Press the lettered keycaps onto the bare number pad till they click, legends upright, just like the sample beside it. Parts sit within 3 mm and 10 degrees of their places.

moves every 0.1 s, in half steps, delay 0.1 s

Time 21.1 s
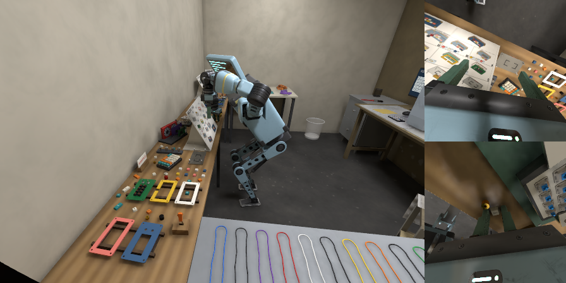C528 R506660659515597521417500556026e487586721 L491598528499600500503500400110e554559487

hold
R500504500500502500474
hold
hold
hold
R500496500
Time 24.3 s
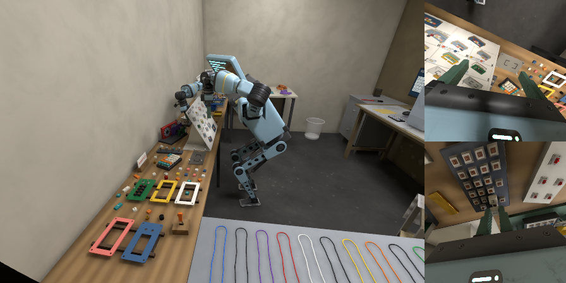C528 R445649639526597496517500598017e479586701 L491598528499600500503500400110e554559488

R500514500
hold
R500502500
hold
hold
R500500500500500500510
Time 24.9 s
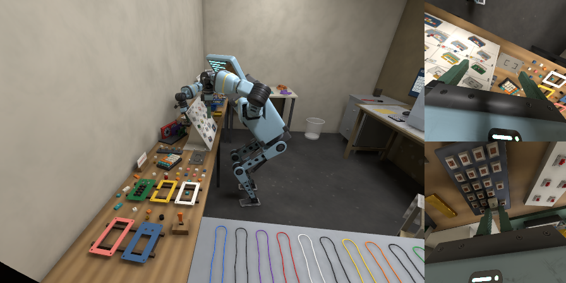C528 R445652639526597496518500598017e479588701 L491598528499600500503500400110e554559488

R500500500500500500505
hold
hold
R500496500503500516500
R498488500507500544500
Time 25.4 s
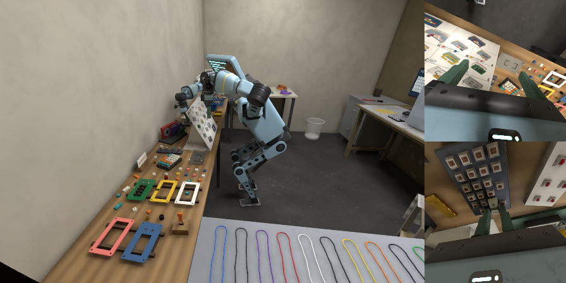C528 R444652639524597496518500598022e479588701 L491598528499600500503500400110e554559488

R498484500507498548500
R500490500503498524500
R500498500500500506500
hold
R500500500
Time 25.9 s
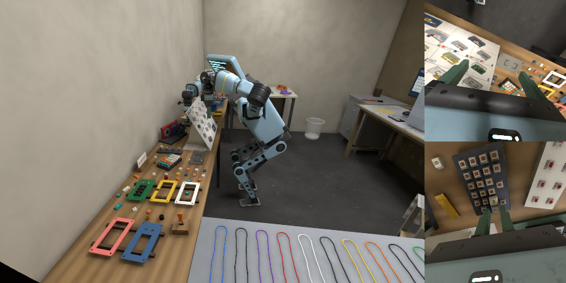C528 R444650639499600500517500599022e482580705 L491598528499600500503500400110e554559488

R500500500500500500478
hold
hold
hold
R500506500
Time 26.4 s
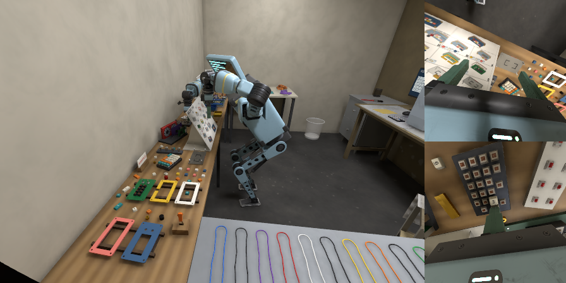C528 R444650639499600500517500599000e482580705 L491598528499600500503500400110e554559488

R500518500
R500522500
R500520500
R500512500
R500502500
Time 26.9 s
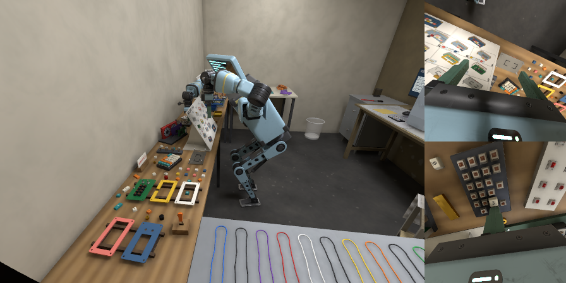C528 R444651639499600500517501599000e482581705 L491598528499600500503500400110e554559488

R500496500
R500494500
hold
hold
hold
R496490498500482498526
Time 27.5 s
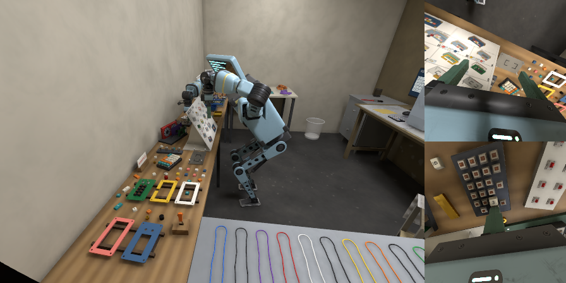C528 R444650639499600500517500599000e482581705 L491598528499600500503500400110e554559488

R490480497500462498500
R484478493502440498500e497498486
R480480493502420498500e493504480
R475484491500412496500e491510478
R475490491502412496500
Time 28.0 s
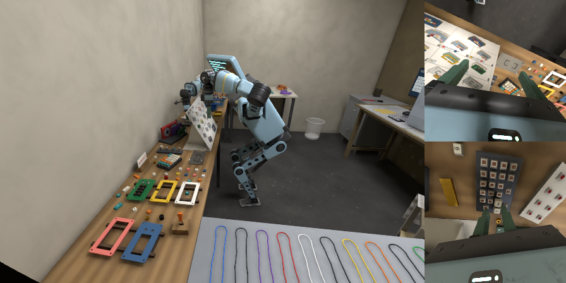C528 R441646638501600501473500596026e481581703 L491598528499600500503500400110e554559488

R475492489504412496500
R475496489504412496500
R475496489504412496500
R475498489506412498500
R473498486506410500500
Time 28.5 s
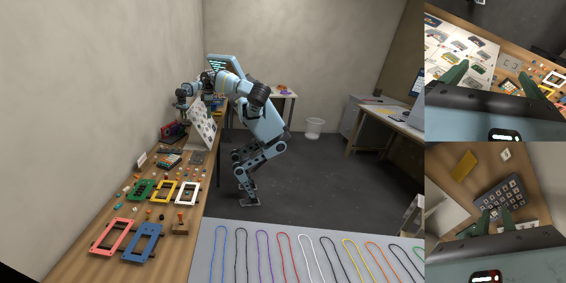C528 R434643635503600505410500544026e478585695 L491598528499600500503500400110e554559487

R473500486508410500500
R473502484508412500500e498502466
R471502482508412502500e498502470
R471502482508412504500e499502476
R471506480508412506500e497504480
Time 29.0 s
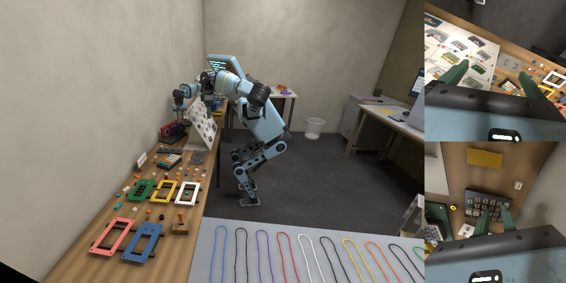C528 R427644631495599512408500462026e477587685 L491598528499600500503500400110e554559488

R469508476506412508500e499508486
R466512472506414508500e499508488
R470512474504428508500
R475512479502444508500
R481512485500462506500
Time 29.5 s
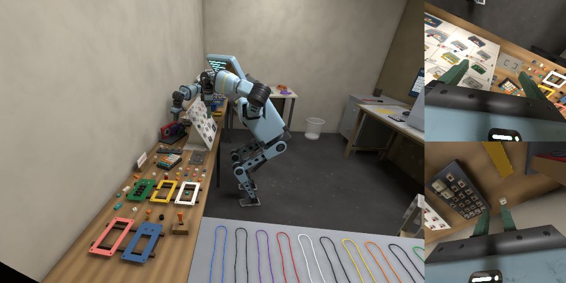C528 R418646624479597509463500407026e476589681 L491598528499600500503500400110e554559488

R487512489500478504500
R494510494500490502500
R498506498500496502500
hold
hold
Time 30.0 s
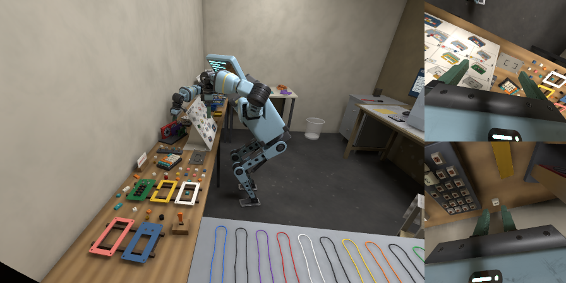C528 R415649622475597505482500402026e476591680 L491598528499600500503500400110e554559488

R500500500
hold
R500502500
R494512500500496498500
R490524501500494498500
R492534500500496500500
R494538500500496500500
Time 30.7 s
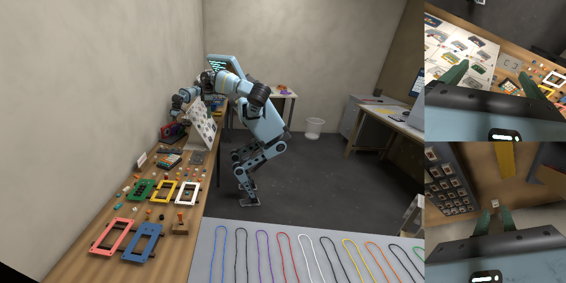C528 R414652622475597504485500401026e476593680 L491598528499600500503500400110e554559488

R496536498
R496530500
R496516500
R498508500
hold
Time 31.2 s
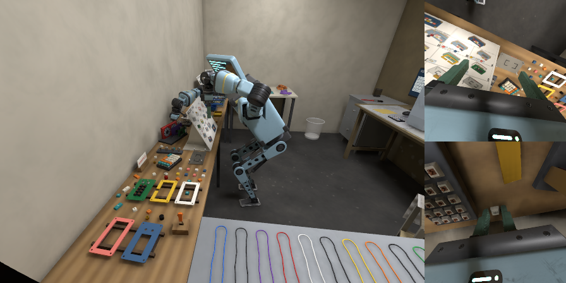C528 R413659622475597503487500401026e475597679 L491598528499600500503500400110e554559488

hold
R498508500502500500474
hold
hold
hold
R500504506
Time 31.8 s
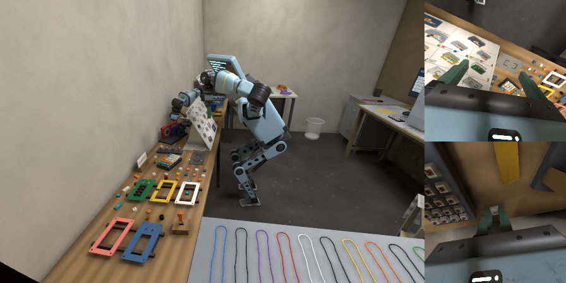C528 R413659621475597503487500401017e475598679 L491598528499600500503500400110e554559487

R502492506
R506474504500504500500
R516454501498516494500
R526446502497532488500
R534452504495554486500
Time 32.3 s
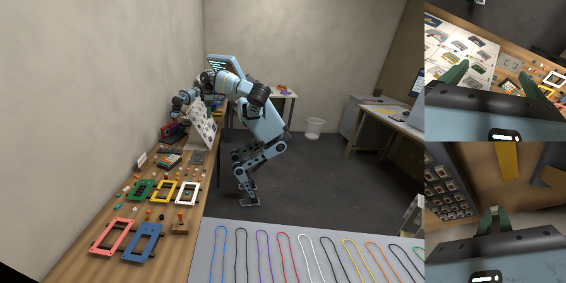C528 R414654622477597504481500402017e476594680 L491598528499600500503500400110e554559488

R539462508495572486500
R539472512493580486500
R537478514493582490500
R535484514494582494500e503480522
R533488512494582496500
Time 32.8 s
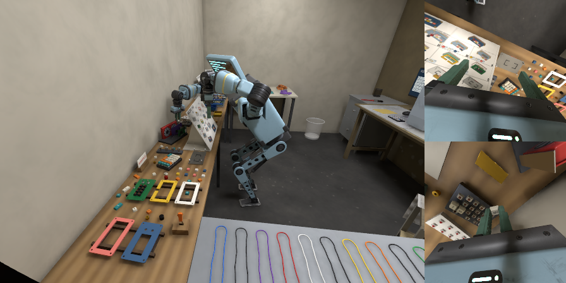C528 R424644625493599508425500434017e476589681 L491598528499600500503500400110e554559488

R529490512494584496500
R527492512496584498500
R525494515496582500500
R525496513498584500500
R523496513500584500500
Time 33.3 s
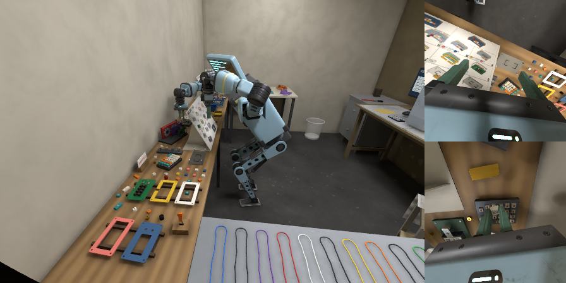C528 R433641628500600505400500507017e477585688 L491598528499600500503500400110e554559487

R521498513500582500500e507482522
R519500513500582500500
R517500513502584500500
R515498513502584500500
R513500511502582498500
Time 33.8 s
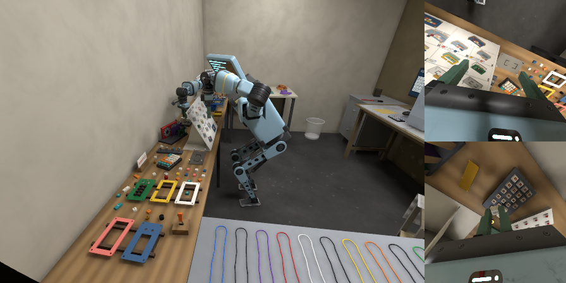C528 R438641632504600503436500576017e479582694 L491598528499600500503500400110e554559487

R511502511502582496500e507488514
R509502512502584496500e507488514
R507502512500584496500e507488516
R505502512500582496500
R501502512500582494500
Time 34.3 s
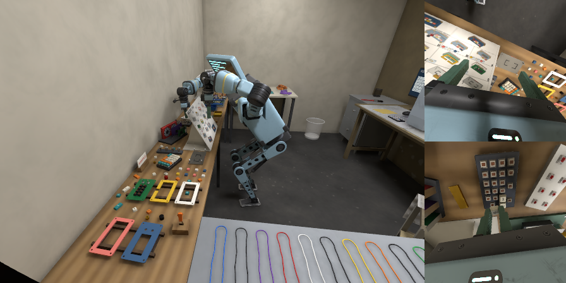C528 R441641635509600499510500600017e481579698 L491598528499600500503500400110e554559487

R501504512498582494500
R499504510496582494500
R495504510496582494500
R491506511494582494500
R488506509492582496500e511486523
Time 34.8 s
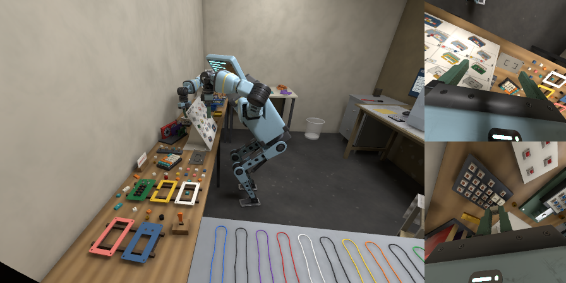C528 R441642638510599488578500563017e483577704 L491598528499600500503500400110e554559488

R484508509492584498500
R480508509492580498500
R480512507492566498500
R484514503492548500500
R490518503496526502500
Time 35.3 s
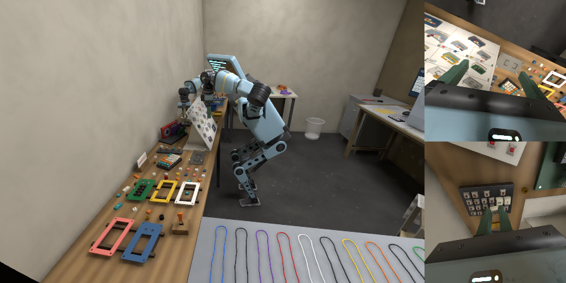C528 R436645640499597477600499494017e486574710 L491598528499600500503500400110e554559487

R498518502
R500514500
R500508500
hold
R500500500
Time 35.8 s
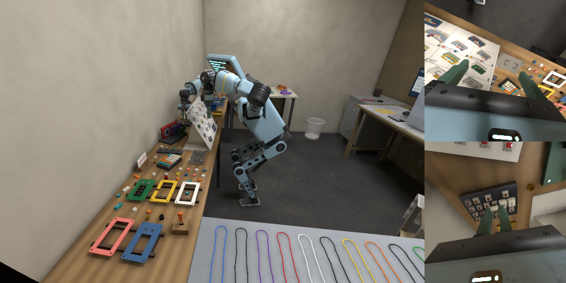C528 R435649640495597475598500482017e486575711 L491598528499600500503500400110e554559487

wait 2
R500502498
R500504498500502500500
R498506498
hold
R500504500
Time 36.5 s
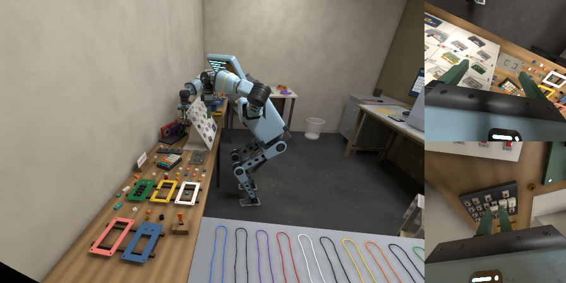C528 R435649640495597475598500482017e485576710 L491598528499600500503500400110e554559487

hold
hold
hold
R500500500498500500510
R500500500498500500505
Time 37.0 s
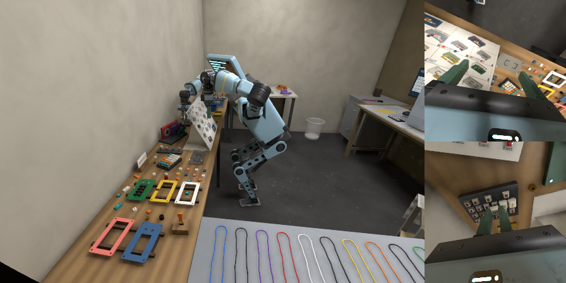C528 R435650640495597475598500482019e485576710 L491598528499600500503500400110e554559487

hold
hold
R500498502516500497500
R500496504542500492500
R502494502546500491500
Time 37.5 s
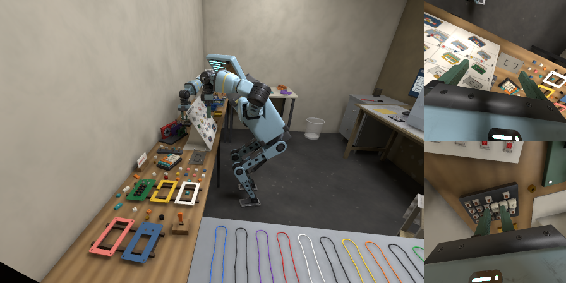C528 R435650641497599483598500482022e485575709 L491598529499600500503500400110e554559487

R502494500
R500498504506500500500
R498500504502500500500
R500500500
hold
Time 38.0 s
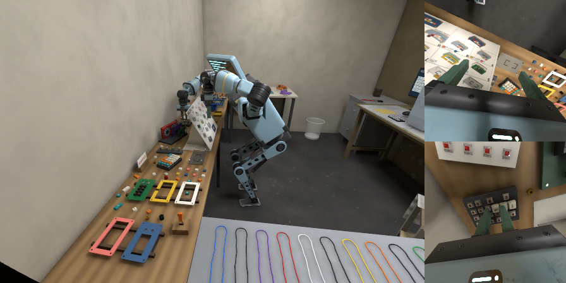C528 R435649641500600500598500482022e483572697 L491598528499600500503500400110e554559487

R500500500500500500478
hold
hold
hold
R500508500
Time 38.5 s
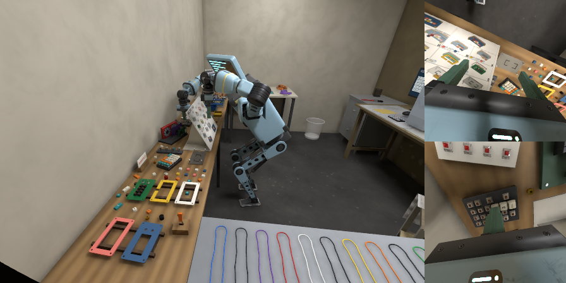C528 R435649641500600500598500482000e483572697 L491598528499600500503500400110e554559487

R500520500
R500522500
R502516500
R502510500
R500498500
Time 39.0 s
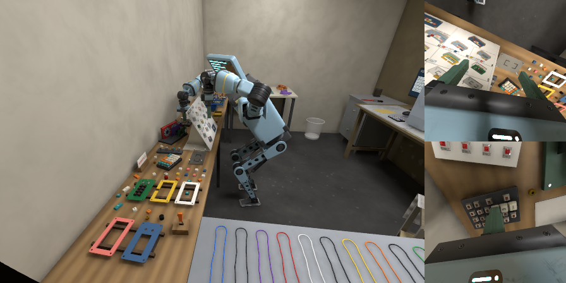C528 R435651641499600500598501481000e483573697 L491598528499600500503500400110e554559487

R502492500
hold
R500494500
hold
hold
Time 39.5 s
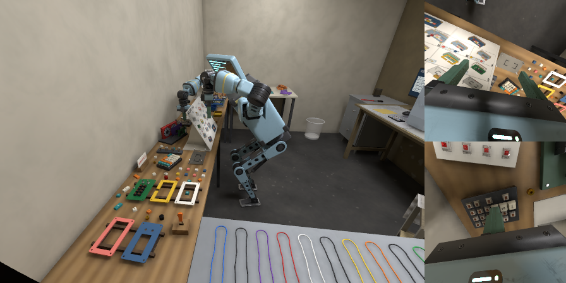C528 R435650641500600500598500482000e483573697 L491598528499600500503500400110e554559487

R505480512e505498518 L500500500500500500460
R512458527e512492537 L500500500500500500460
R521444555e526484565 L500498500500500500460
R529438580e535486586 L500500500500500500460
R535440592e542502602 L502500502500500500460
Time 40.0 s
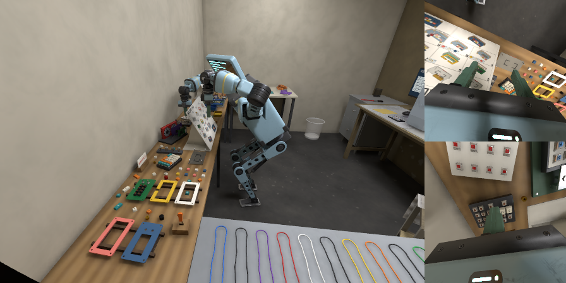C528 R438640650500600500598500482000e486571706 L491598528499600500503500400067e554559488

R536444596e542518600 L500500502500500500466
R536450598e546528596
R538452600e549528587
R538454602
R538456602e558520571
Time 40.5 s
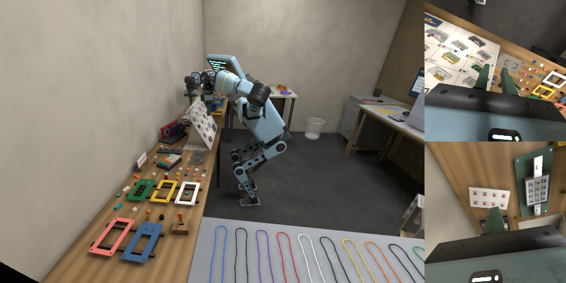C528 R449625677499600499598500482000e499575733 L491598528499600500503500400026e554559487

R540458602e558528565
R538460604e563520558
R538464604e561524553
R540470602e555536547
R535484590e548532537
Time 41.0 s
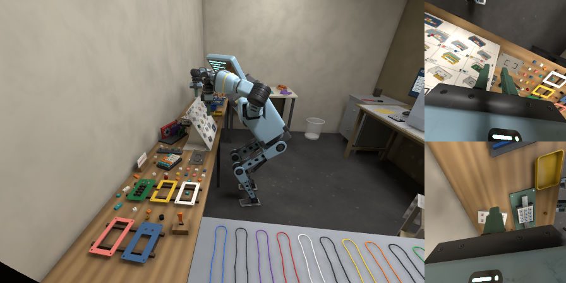C528 R458615703499600499598501482000e516581750 L491598528499600500503500400026e554559487

R526496571502500498500
R514508541
R507516520
R502512508
hold
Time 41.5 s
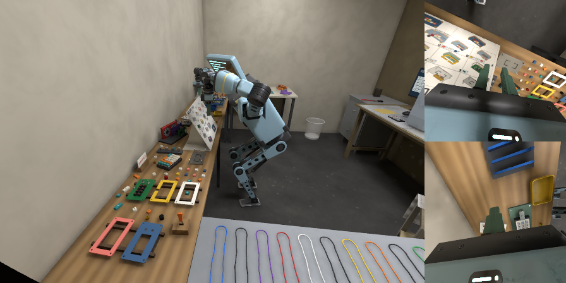C528 R464615719500600500598500482000e525587757 L491598528499600500503500400026e554559487

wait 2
B499502498
B497504495
B495507491
L502500498 B493511488
B491514484
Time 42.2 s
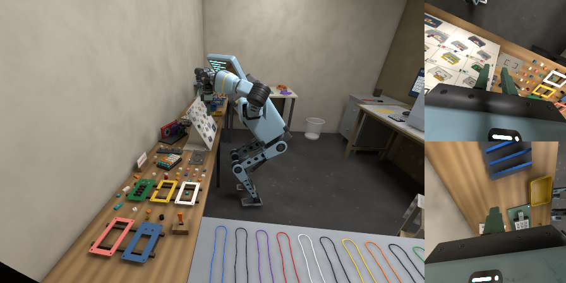C528 R467615719500600500598500480000e529588757 L490598528499600500502500400026e553559486

B489517480
B487520477
B485523474
B483525471
B482527469
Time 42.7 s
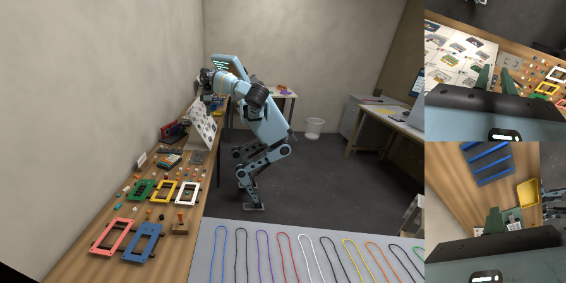C528 R482615718500600500596500473000e546588751 L490598526499600500494500400026e549559479

B481529467
B480532464
B479534461
B478535459
B477536458
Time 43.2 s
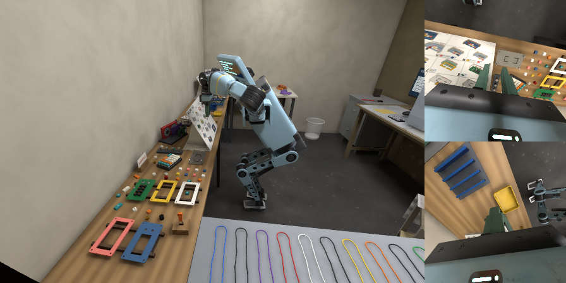C528 R507615714500600500592500460000e575588738 L489598522499600500481500402026e542559468

B476538457
B476539456
B476539456
B475539455
B475540455
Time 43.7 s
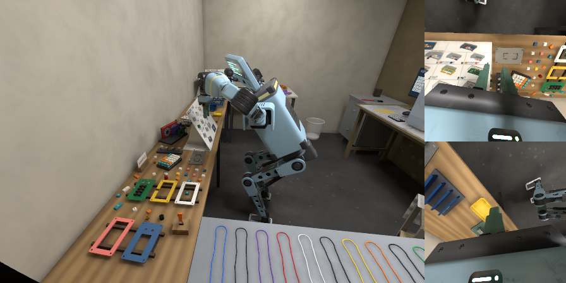C528 R537615704500600500584500445000e608588716 L487598518499600500465500406026e530559456

B475540455
B475539455
B476538456
B477538457
B477536459
